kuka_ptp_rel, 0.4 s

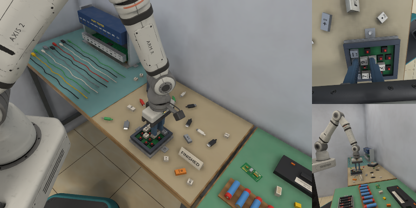R joints 65 38 122 0 20 62, 244 -394 868, 0 0 -100, -79 61 0, 23. Torso joints 566. Base. Camera -259 -408 1479, 72 3 -69, 9 -100 4

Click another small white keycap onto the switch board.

PTP_REL {A1 -0.01, A2 -0.64, A3 0.02, A4 0.06, A5 0.62, A6 -0.06}
GRIP(0.0)
